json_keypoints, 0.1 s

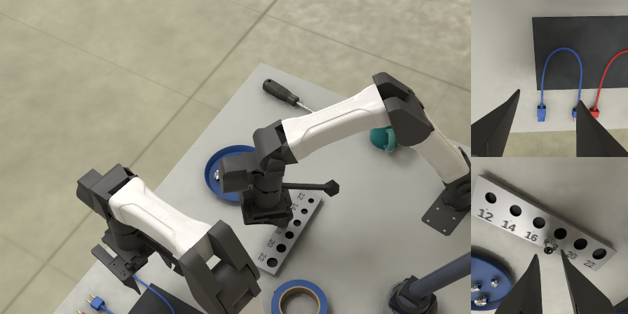R 310 8 56, 6 7 -100, -78 63 0, 30. L 398 298 119, -2 3 -100, 8 100 3, 75. Camera -162 613 1282, 43 -43 -80, -76 -65 -6
{"right": {"points": [302.9, -0.4, 175.7, 328.9, -7.7, 56.1, 290.2, 23.6, 56.2]}, "left": {"points": [400.6, 294.3, 239.2, 402.2, 344.9, 120.5, 394.6, 250.2, 118.0]}}

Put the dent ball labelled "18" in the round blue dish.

{"right": {"points": [303.4, 0.2, 164.0, 329.0, -7.3, 44.5, 290.5, 23.8, 44.5]}, "left": {"points": [400.7, 294.1, 239.2, 402.3, 344.7, 120.5, 394.6, 250.0, 118.1]}}
